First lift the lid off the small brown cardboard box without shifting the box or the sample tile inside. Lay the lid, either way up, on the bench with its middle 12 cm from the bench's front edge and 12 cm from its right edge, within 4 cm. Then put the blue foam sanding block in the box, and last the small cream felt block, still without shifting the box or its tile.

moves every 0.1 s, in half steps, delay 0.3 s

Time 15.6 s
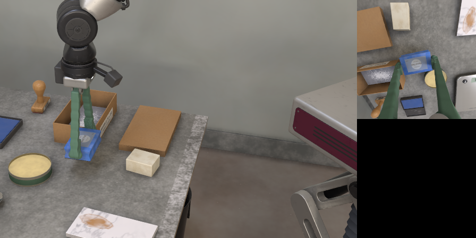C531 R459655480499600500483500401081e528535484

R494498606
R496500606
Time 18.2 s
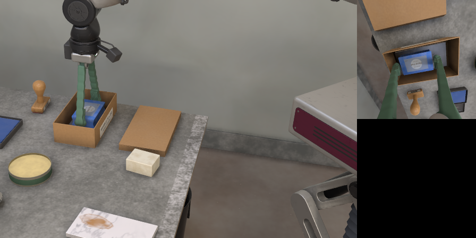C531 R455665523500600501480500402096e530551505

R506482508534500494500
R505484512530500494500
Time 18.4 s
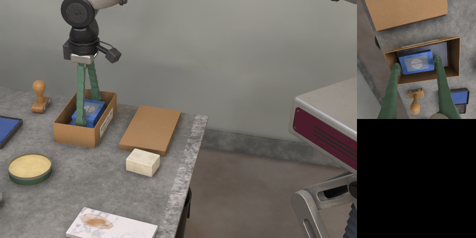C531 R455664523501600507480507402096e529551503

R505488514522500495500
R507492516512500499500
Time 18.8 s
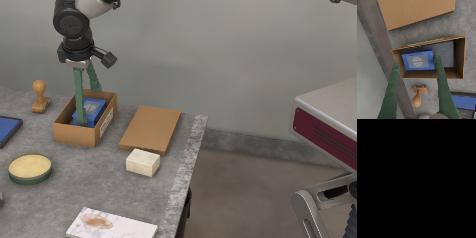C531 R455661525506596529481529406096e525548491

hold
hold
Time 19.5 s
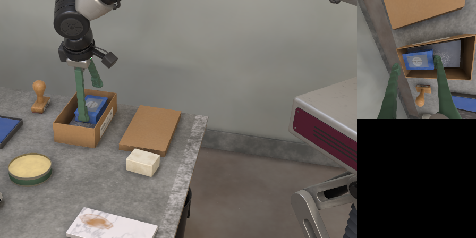C531 R456661528506594532481533407096e525548489

R503444490494502502500e508500529
R507424486488506503494e516484541
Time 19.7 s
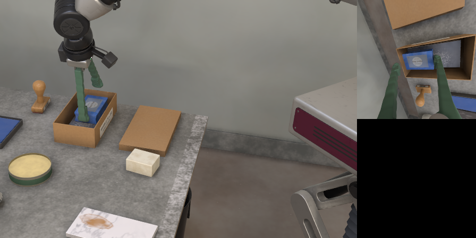C531 R456661528506594532481533407096e525548489

R526430469486508503500
R545450438484508503489
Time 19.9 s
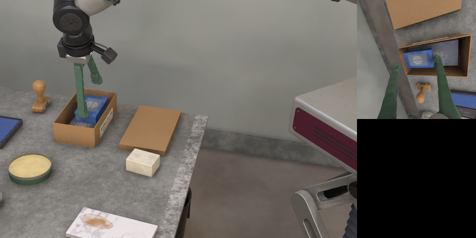C531 R456657527506595532481532407096e525546489

R557478417486506503500
R563498407486506503492
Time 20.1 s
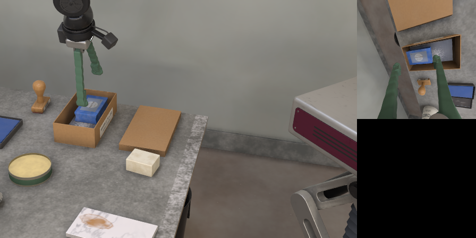C531 R457648526505596527478527406090e528540492

R565508405486506503500
R565508405488506501492
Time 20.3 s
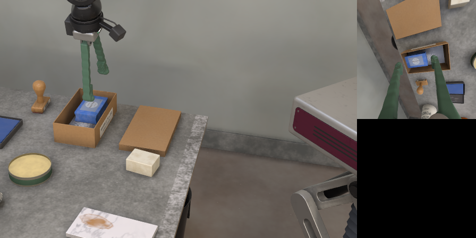C531 R462644518504598521475522406082e531531492

R567508406488506501500
R567512406486506501491
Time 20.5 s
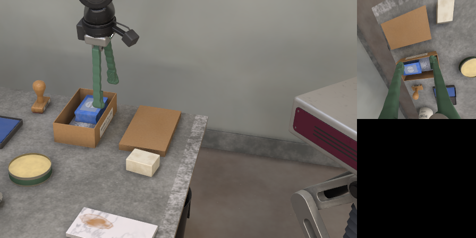C531 R469645508503599516473516405074e535523490

R565518409486508501500
R559526415488506501500
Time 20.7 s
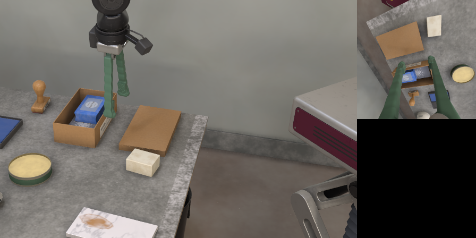C531 R476646498502599512471512405066e537518487

R539536440490504501500
R522542467492504502500
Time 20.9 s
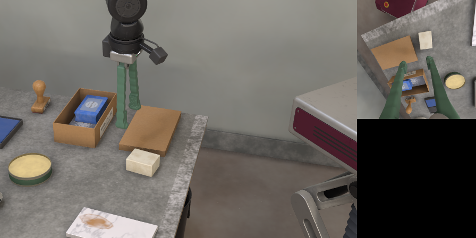C531 R483647489501600507468507405057e539513484

R511530487
hold
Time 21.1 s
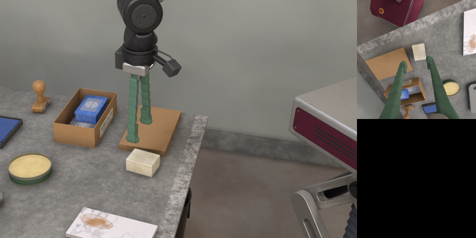C531 R489650480500600503466503406057e540511481

hold
hold
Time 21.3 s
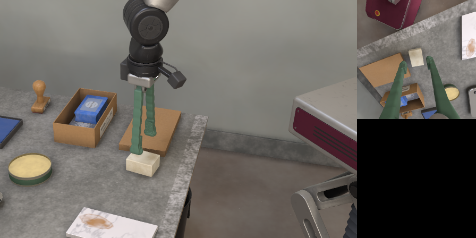C531 R490655478500600501465500406057e539513481

hold
hold
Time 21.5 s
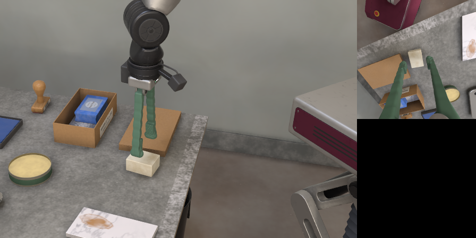C531 R491655477500600500465500406057e538514481

R500518498
R498538500500502500500
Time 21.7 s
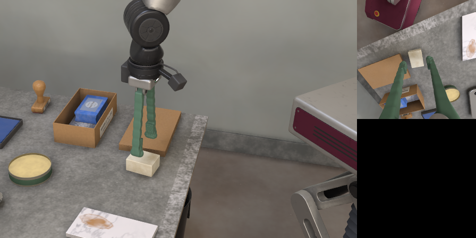C531 R491655478500600500465500406057e538514481

R498544500
R500538498
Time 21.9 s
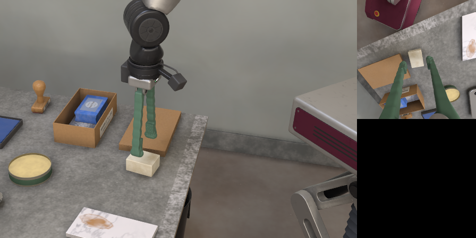C531 R490656478500600500465500406057e538514481

R502530498
R502524498
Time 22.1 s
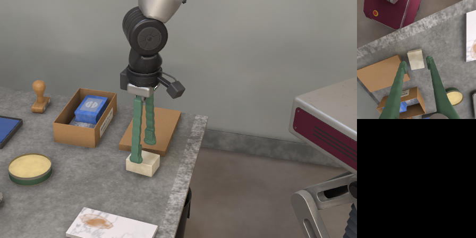C531 R490661478500600500464500407057e536517481

hold
R502502496
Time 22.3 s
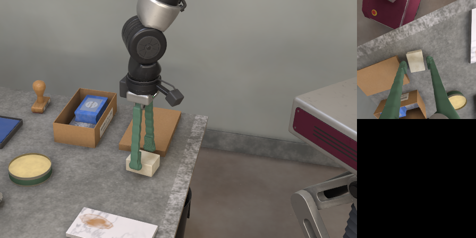C531 R490665478500600500464500407057e534520481

hold
hold
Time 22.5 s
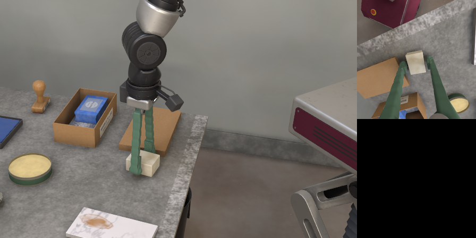C531 R490667478500600500464500407057e532523481

R502500498500500500479
hold
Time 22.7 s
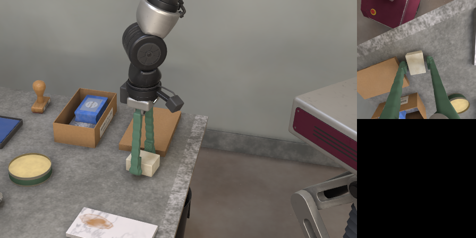C531 R490667478500600500464500407057e532523480

hold
hold
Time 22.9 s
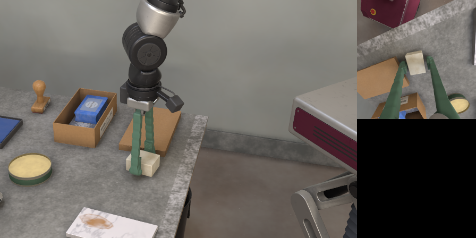C531 R490667478500600500464500407057e532523480

R500494498
R500470498500506500500
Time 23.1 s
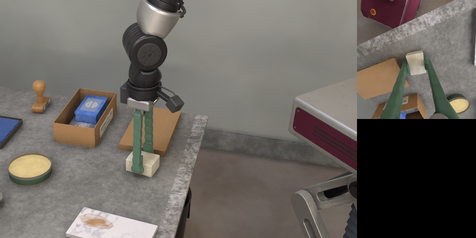C531 R490667478500600500464500407039e532523480

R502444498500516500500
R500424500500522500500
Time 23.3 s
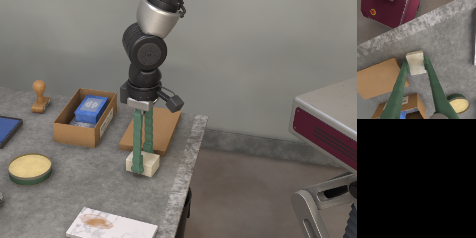C531 R490667478500600500464500407038e532523481

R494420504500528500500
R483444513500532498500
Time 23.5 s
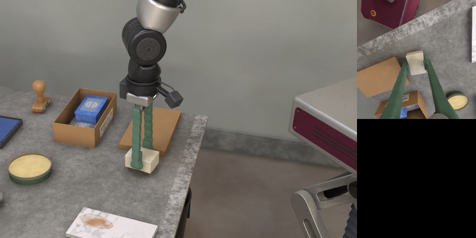C531 R490663478500600500461500408040e533521481

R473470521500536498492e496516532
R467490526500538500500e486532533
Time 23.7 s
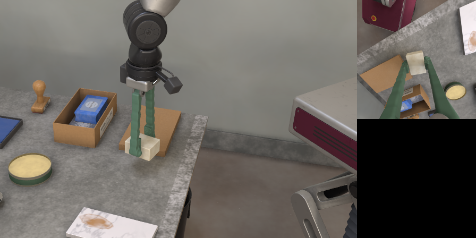C531 R489655478500600500452500412042e537515480

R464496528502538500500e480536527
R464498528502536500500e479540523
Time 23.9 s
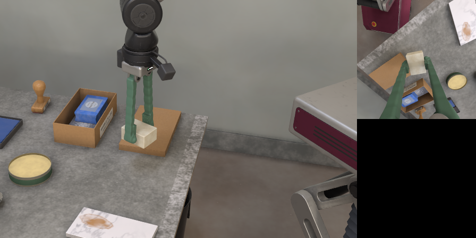C531 R487649480500600500441500419042e540511480

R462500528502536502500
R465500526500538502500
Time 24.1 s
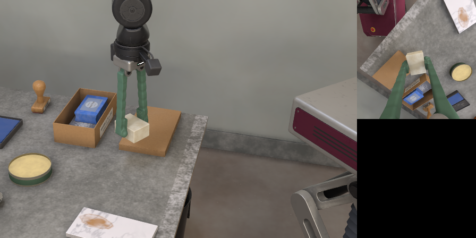C531 R483649484500600499430500429042e539512482

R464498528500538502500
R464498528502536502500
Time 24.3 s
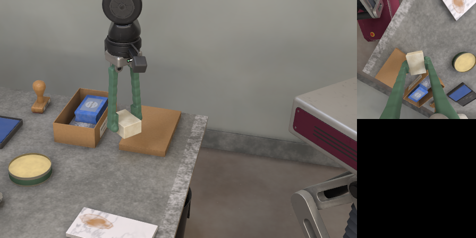C531 R479649487501600500421500439042e538514482

R462498528502538500500
R465500526500538500500
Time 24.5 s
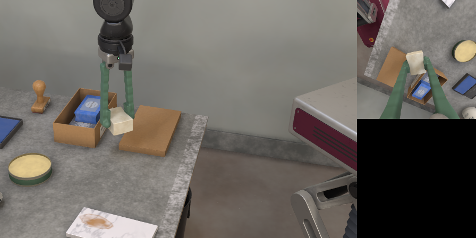C531 R475649490500600500413500451037e536517482

R464500528500536502496
R464498528502536502509
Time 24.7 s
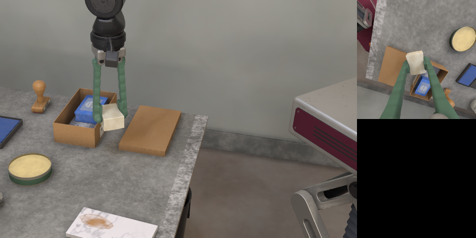C531 R470649493500600500407500464037e535519482

R462498528502538500490
R460502528502538500500
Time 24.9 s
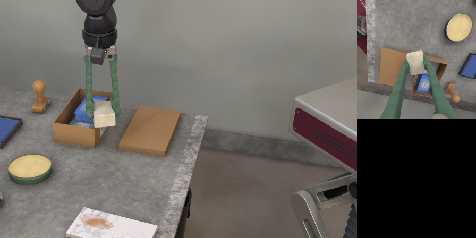C531 R466649497500600500402500478037e533523483

R462506530502536502509
R466510528500530502500
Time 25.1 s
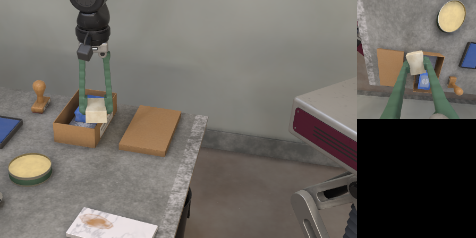C531 R462649500500600500400500492038e531526483

R473514523500520502500
R483512511502510502500
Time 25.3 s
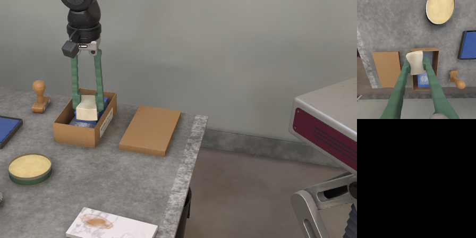C531 R457649503501600500400501506031e529531483

R496502502
hold
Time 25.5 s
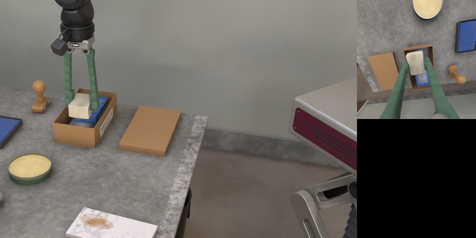C531 R454651507500600500401501516038e527536484

R504498498500500500500
hold
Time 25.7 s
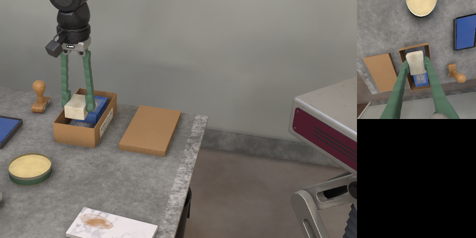C531 R452652508500600500402500519038e526539485

hold
hold
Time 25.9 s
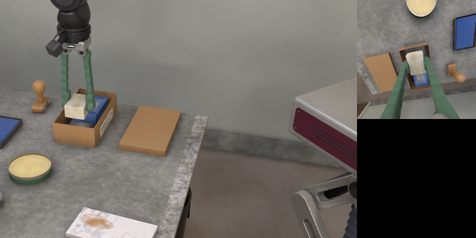C531 R452652508500600500402500519038e526539485

hold
hold
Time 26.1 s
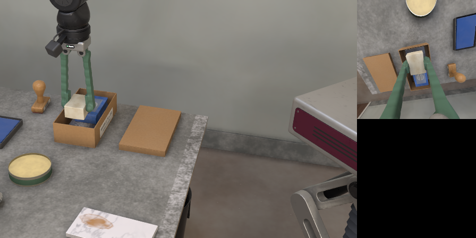C531 R452652508500600500402500519038e526539485

R502512494
R502526492
R502534494
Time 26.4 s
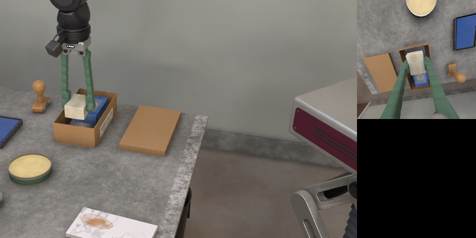C531 R452652508500600500402500519038e526539485

R502534498
R504534498
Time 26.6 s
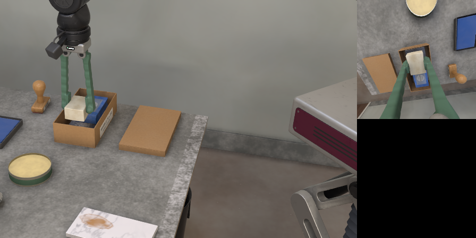C531 R452654507500600500402500519038e526540485

R504530498
R504524496
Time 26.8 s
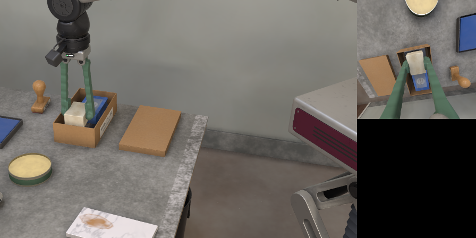C531 R452658507500600500402500519038e525543485

R504516496
hold
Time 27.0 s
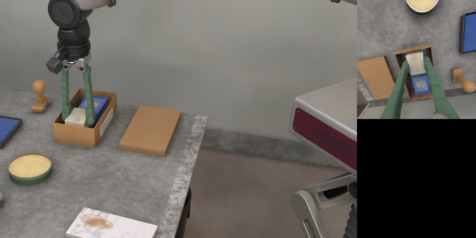C531 R452662507500600500402500519038e524546485

hold
hold
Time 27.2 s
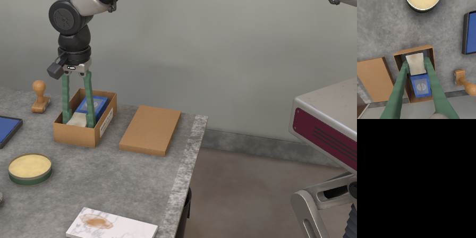C531 R452664507500600500402500519038e523548485

hold
hold
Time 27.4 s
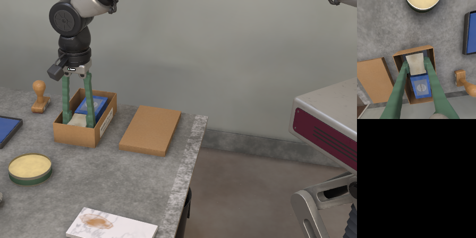C531 R452665507500600500402500519038e523548485

R504500498
hold
hold
R504500498500500500509
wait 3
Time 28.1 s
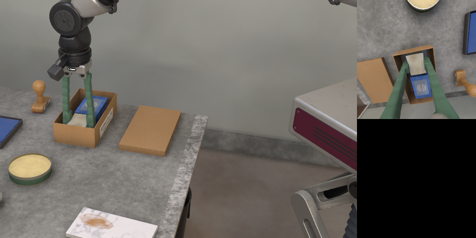C531 R452665507500600500402500519038e523548485

R504494496
R504478496
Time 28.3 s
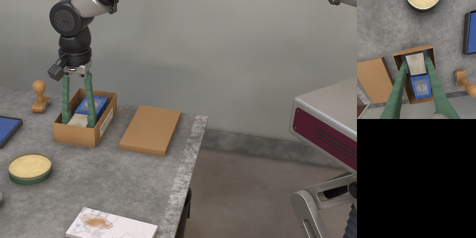C531 R452665507500600500402500519047e523548485

R502458498
R502446498
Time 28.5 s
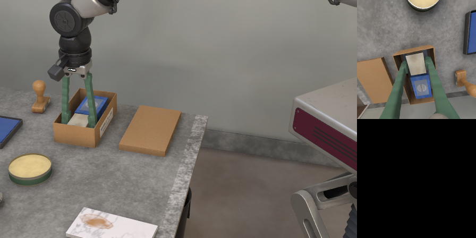C531 R452665507500600500402500519047e523548485

R504442496500500500524
R512430495
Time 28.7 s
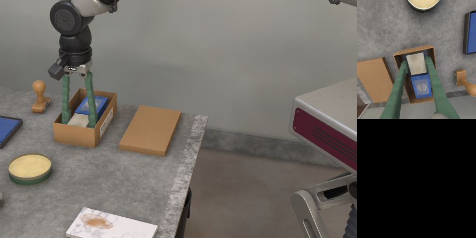C531 R452663507500600500402500519047e524547485

R520420493500500500540
R525422491500500500527
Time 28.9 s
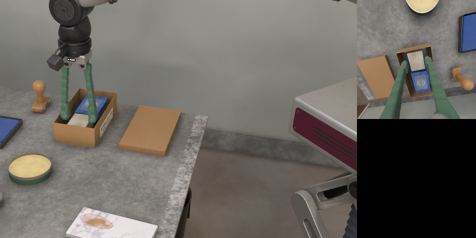C531 R452658507500600500402500519047e525543485

R523436491
R514462493
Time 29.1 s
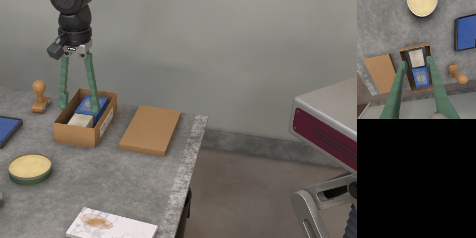C531 R453651507500600500402500519069e527537484

R508488496
hold
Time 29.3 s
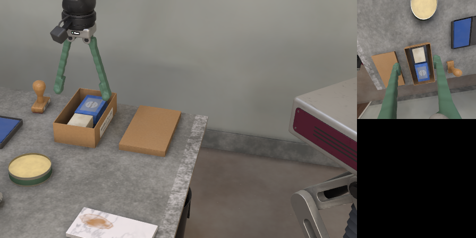C531 R456642507499600500402499519096e530529483

hold
hold
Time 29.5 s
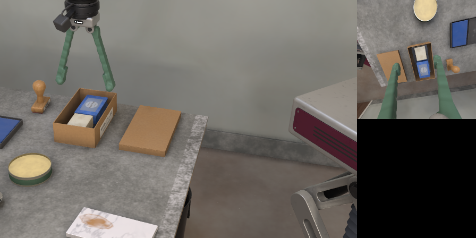C531 R457637506499600500402499519096e532525483

hold
hold
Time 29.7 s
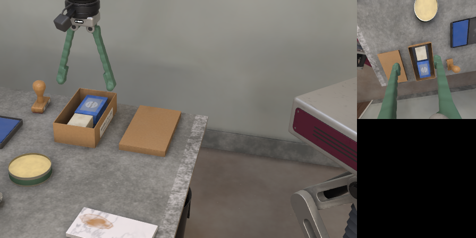C531 R457637506500600500402500519096e532525483

hold
hold
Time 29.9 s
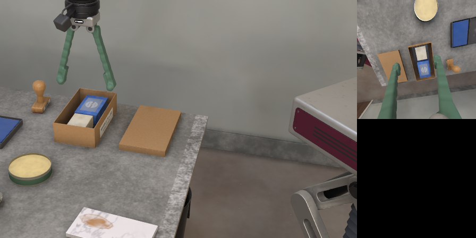C531 R457637506500600500402500519096e532525483

hold
hold
